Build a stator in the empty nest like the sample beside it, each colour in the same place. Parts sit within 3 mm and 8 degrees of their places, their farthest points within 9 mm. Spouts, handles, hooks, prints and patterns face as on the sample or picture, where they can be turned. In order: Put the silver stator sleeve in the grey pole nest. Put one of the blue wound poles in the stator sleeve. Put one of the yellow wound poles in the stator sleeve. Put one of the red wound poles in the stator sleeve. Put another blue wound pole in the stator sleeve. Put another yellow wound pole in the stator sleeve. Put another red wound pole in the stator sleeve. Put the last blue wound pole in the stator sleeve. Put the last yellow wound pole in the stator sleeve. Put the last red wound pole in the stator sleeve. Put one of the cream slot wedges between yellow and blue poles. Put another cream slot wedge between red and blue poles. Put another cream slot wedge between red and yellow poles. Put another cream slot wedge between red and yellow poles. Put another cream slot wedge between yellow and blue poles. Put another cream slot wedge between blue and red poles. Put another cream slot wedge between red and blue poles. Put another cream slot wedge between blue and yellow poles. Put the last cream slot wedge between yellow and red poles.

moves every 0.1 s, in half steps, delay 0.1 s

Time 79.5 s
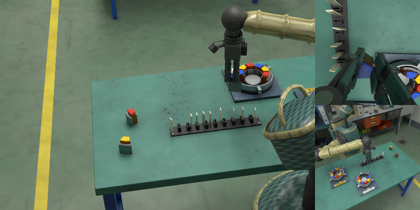C537 R557764644499600500500500600022e670733611

R582504566501448498500
R575506560501452498500
R564508551500458500500
R548508539502468501500
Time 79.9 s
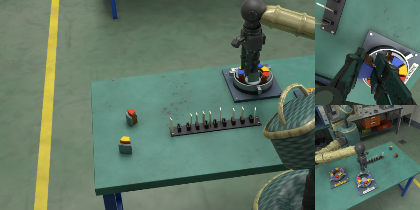C537 R572766656499600500468500595022e680741610

R530508525503478499500
R515504511501488498500
R504500502
R498498499
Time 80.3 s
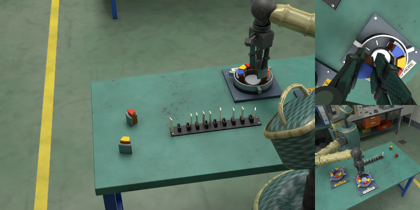C537 R578768661499600500454499589022e682743609

hold
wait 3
R497496496
hold
hold
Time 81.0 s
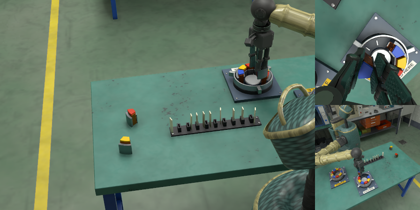C537 R578768661499600500454499589022e682743609

hold
R498504499
R498512499
R500522500
R501530498
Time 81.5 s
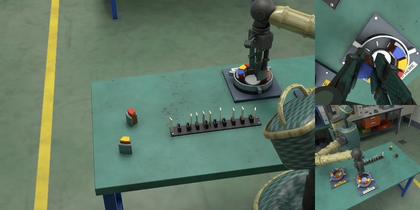C537 R578772661499600500454499589022e683744609

R504534497
R507532499
R504526500
R501522498
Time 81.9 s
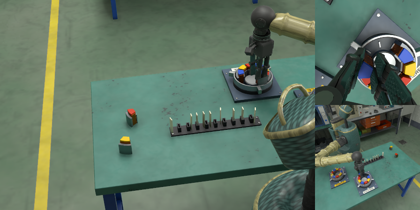C537 R579779661499600500455499589022e685747609

R499516497
R499510497
R499506497
R499506497
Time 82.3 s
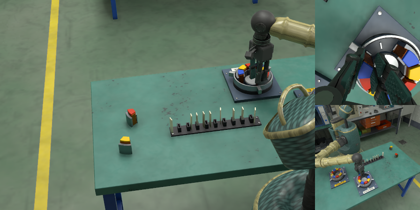C537 R579782661499600501454499589022e685748609

R499506497
R499506497
R499504497
hold
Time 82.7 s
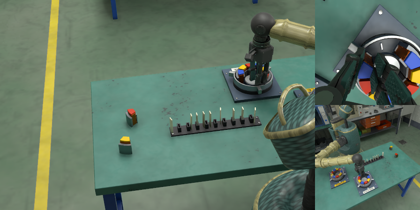C537 R579784661499600501454499589022e686749609

hold
hold
R499498497500500500512
R499496497
R501486498
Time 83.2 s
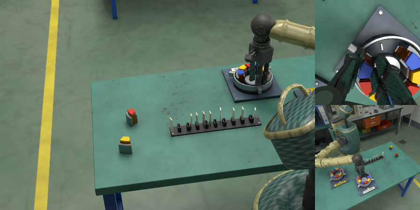C537 R579784661499600501454499589035e686749609

R498472499e495498502
R495448497
R483432490
R447448468500504500500
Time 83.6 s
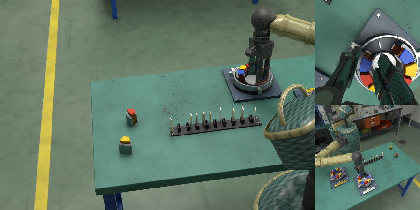C537 R576772659499600501455499589035e683745609

R410476448500508500500
R393494442501510498500
R392496439500514500500e427470523
R392498438498516499500e423474523
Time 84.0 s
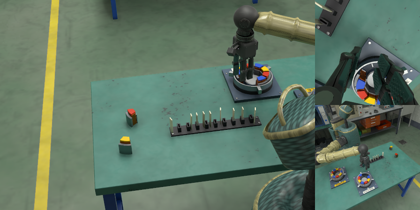C537 R553771646500600501463499593035e669738613

R392500439500516500500
R392500439499516502500
R392500438499516502500
R394502438500516500500
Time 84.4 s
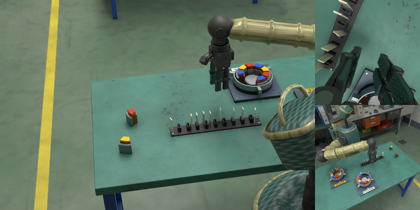C537 R533771634500600501473499596035e651730616

R392504439500516500500e407476509
R392502439499516502500
R393504440499516502500
R393504440499516502500
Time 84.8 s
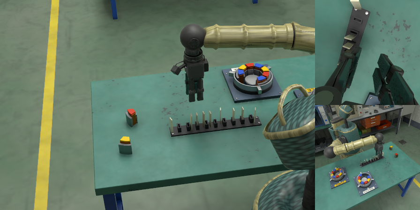C537 R509771621500600501486499599035e629724617

R393504440500516500500
R394506438500514500500
R394506438499514502500e399490485
R393506440501516503500e398494482
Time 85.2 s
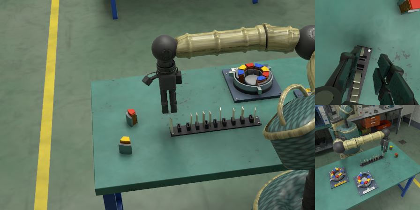C537 R483773605501600500499500600035e605720613

R393506442501516503500
R393508440499516502500
R395512441500516500500
R407514449500514500500
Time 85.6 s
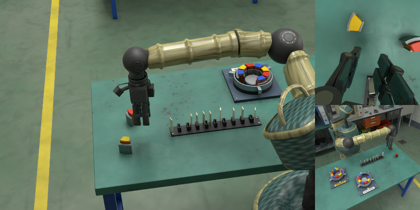C537 R460775592501600500511500599035e582718606

R421514456499512502500
R448512471501508503500
R472510484501504503500
R489506495
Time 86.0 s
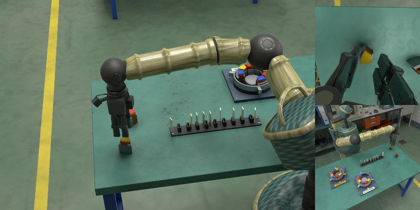C537 R450778586500600500516500599035e569719601

hold
hold
R500498500500500500500
R500500500
R499508502500502500500
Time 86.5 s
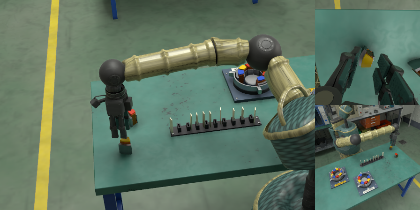C537 R450778586500600500516500599035e569719601

R499518502500504500500
R499530502500504500500
R499540502500504500500
R501536503
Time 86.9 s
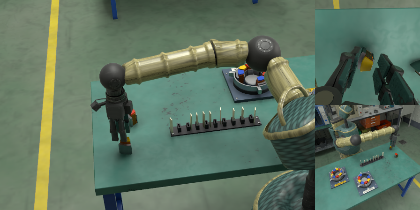C537 R449785587500600500519500598035e569721602

R501524503
R500510500
hold
hold
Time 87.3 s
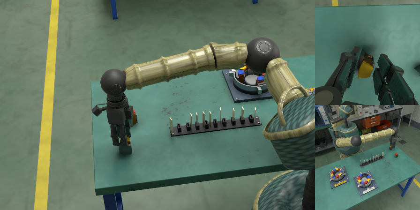C537 R449787587500600500519500598035e569722603

hold
hold
hold
R502500501
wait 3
R500500500500500500465
hold
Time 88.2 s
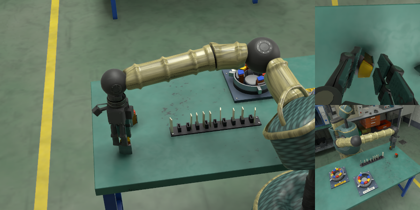C537 R450787587500600500519500598035e569722603

hold
hold
R501492498
R501480498
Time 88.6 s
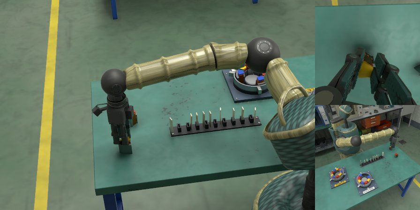C537 R450787587500600500519500598022e569722603

R513458506
R531436519
R554428535
R579436549
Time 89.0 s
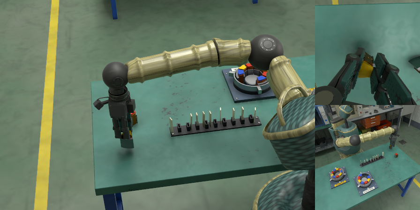C537 R456776591500600500519500598022e576717604

R595450556
R603460563
R604468565
R605474563501502498500e602506524
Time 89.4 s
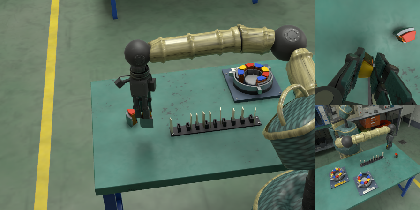C537 R478767605499600500519500598022e598715609

R605478563e601510520
R606482566
R606486566
R606490566
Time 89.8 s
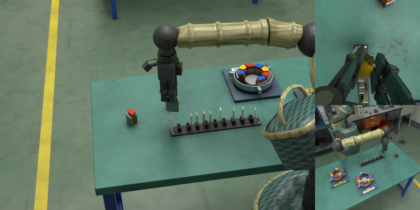C537 R501763619499600501520500598022e621717613

R608492567
R609492565500502500500
R607494564
R606498566e587530499
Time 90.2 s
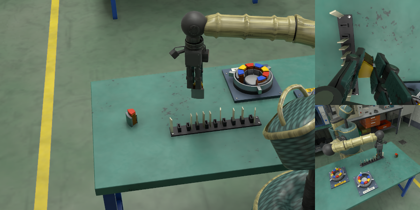C537 R525762634499600501521500598022e643721614

R606500566e580534499
R606502566
R606504566501502498500
R604506565
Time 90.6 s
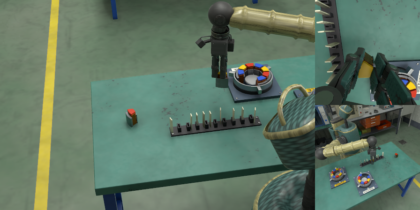C537 R545763648499600500521500598022e661729613

R599510561
R588514553
R565514540
R539514525
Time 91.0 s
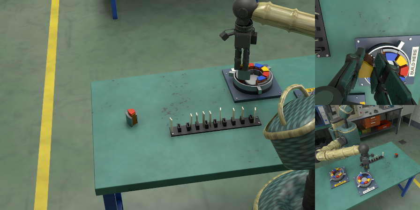C537 R567766661499600501522500598022e673734610

R519510511
R505504503
hold
hold
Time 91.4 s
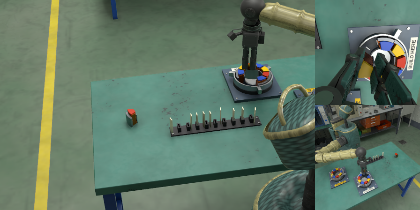C537 R570768663500600501522499598022e675736610

hold
hold
R500504500
R500514500
R500524500e507518503
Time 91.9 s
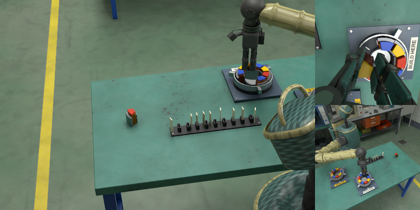C537 R570770663500600501522499598022e675736610

R499528497
R503532495
R505532494
R504528495
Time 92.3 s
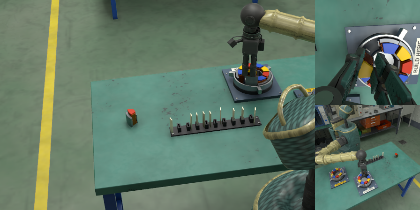C537 R570778663500600501522499598022e677740611

R501522498
R499514497
R499510497500500500500
R498508499
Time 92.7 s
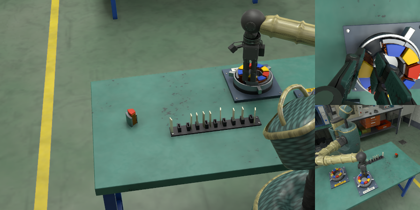C537 R571781662500600501522499598022e678742611

R501506498
R501506498
R501508498
hold
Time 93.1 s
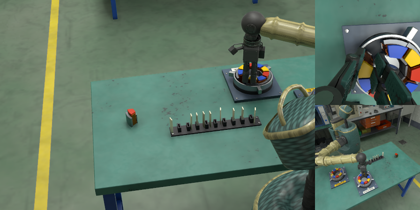C537 R571784662499600501522500598022e679743611

hold
hold
R501498498500500500510
R500496500500500500508
R500486500
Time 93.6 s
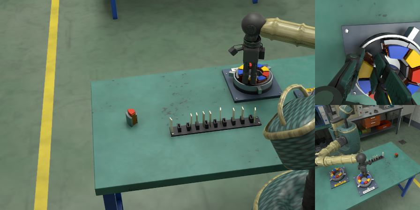C537 R571784662499600501522500597030e679743611

R496472498
R493448497
R483432494
R444448482501508503500
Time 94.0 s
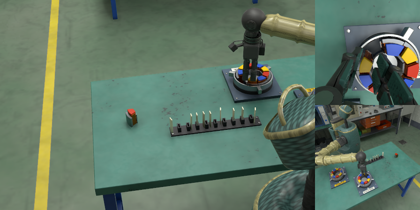C537 R570776662499600501522500598031e676738610

R404476470502514505500e441474516
R383492466503520508500e433478519
R382496464504526511500e434476517
R385496463505528513500
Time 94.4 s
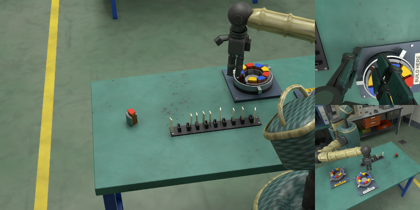C537 R549770656494600503534500594031e662732614

R382498464507526514500
R381502465507526512500
R384502464507528512500
R384502464507528512500
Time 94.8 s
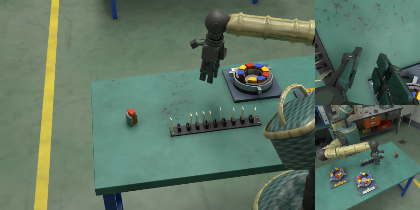C537 R521770647486598510555499584031e646726615

R383502466507526512500e414478503
R381502465510526511500e409480501
R383504466510528511500
R384506464510528511500
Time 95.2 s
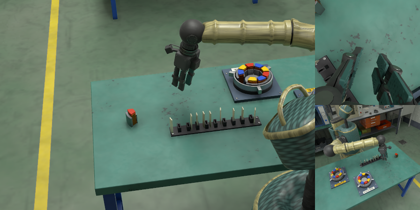C537 R495771639481596520571499571031e625720615

R384506464511526510500
R383508466511526510500
R387510468511526510500
R398512471510524507500
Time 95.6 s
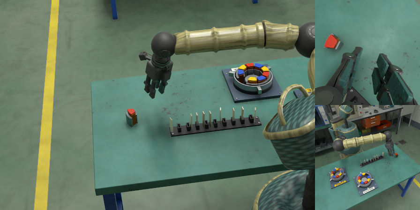C537 R473772632480594529582500557031e601714610

R416512476511520505500
R442512483508514506500
R467510491505508504500
R487506498
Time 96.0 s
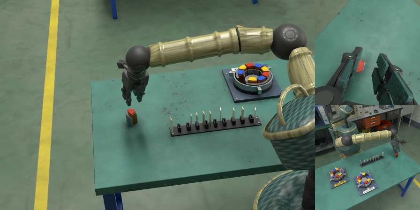C537 R457775627481591537589500546031e587713605

R496502498502502501500
hold
R500498500500500500500
hold
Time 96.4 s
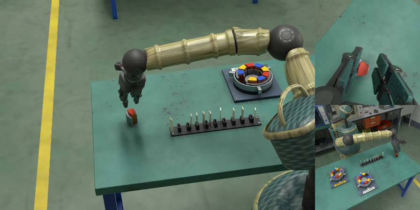C537 R456775627481591538589500545031e586713605

R500502500500500500504
R501508498
R500516500
R500532500
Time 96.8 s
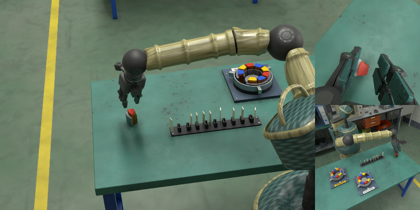C537 R456776627481591538589500545035e586713605

R498542499
R498536499
R501524498
R501512498
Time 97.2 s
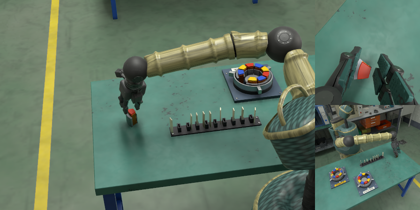C537 R455784627481591538589500545035e586716606

hold
hold
hold
R500498500500500500465
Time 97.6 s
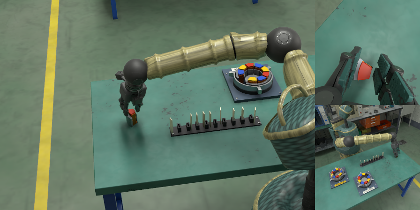C537 R455785627481591538589500545035e586716606

hold
hold
hold
R500498500
R500488500
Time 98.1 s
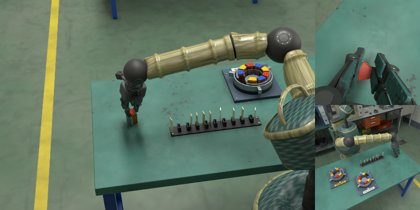C537 R455785627481591538589500545023e585716606

R505472503e509496500
R527452508e532488502
R556440518500498500500
R584442529500496500500
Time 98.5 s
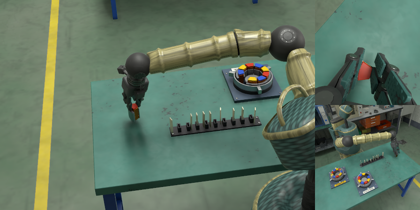C537 R464775630481590538589500546023e592713607

R603452536500496500500
R612464540498494499500
R615470542498494499500
R616476540500494500500
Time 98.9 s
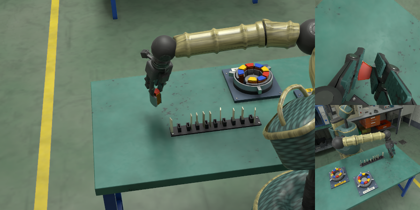C537 R485768638479591537587500549023e617712610

R616480540500494500500
R618484541e613524505
R617486543499496497500
R617488543501494498500
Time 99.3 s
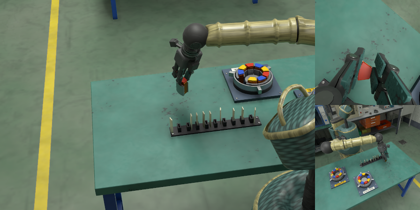C537 R514765649478590536585500553023e643716611

R618490541500494500500
R618492541500494500500
R617494543498494499500
R615496542499496497500e595546483
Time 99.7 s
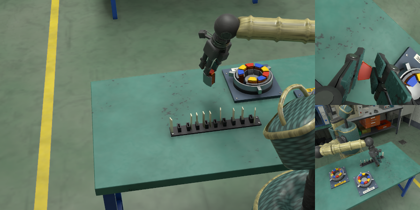C537 R537764658476590535582500557023e667724608

R613496541501496498500
R603500536500496500500
R587504531500496500500
R559506521
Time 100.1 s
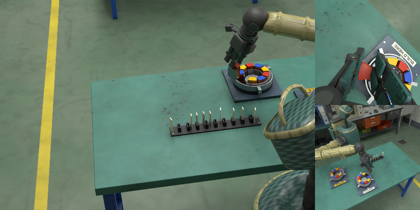C537 R559764666475590534581500559023e684734604

R534506512501498498500
R513502504
hold
hold
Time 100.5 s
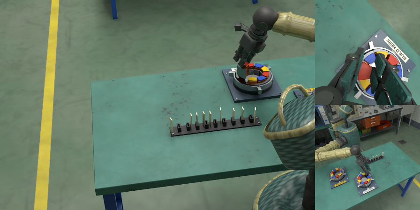C537 R564766668475590535580499560023e688736603

hold
hold
hold
R499496497
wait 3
R499504497
R497514496498498499500
R499520497
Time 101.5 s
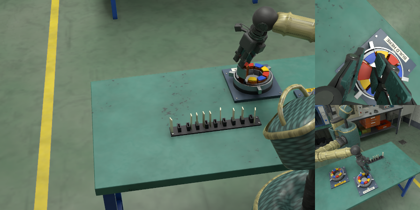C537 R564768668475591534580499561023e688737603

R499518497
R499514497
R499510497
R500508500
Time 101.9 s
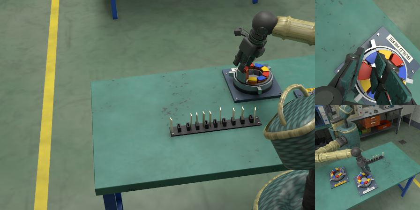C537 R564771668475591534579499561023e688738604

R504504502
R504504502
R501504498
R499502497
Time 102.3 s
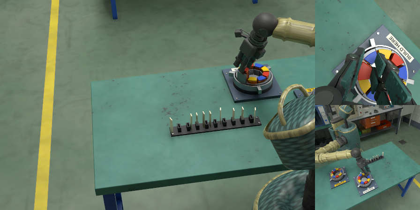C537 R565773668475591534579499561023e689739604

hold
hold
R500504500
R500514500
R499520497
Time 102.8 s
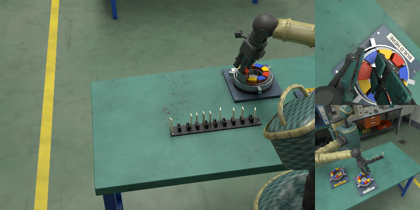C537 R565774668475591534579499561023e689739604

R499522497
R499520497
R499520497
R501514498
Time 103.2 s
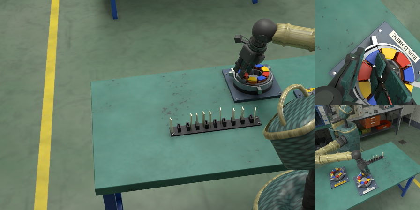C537 R564780668475591534580499561023e690741604

R501508498
hold
R499500497500500500500
hold
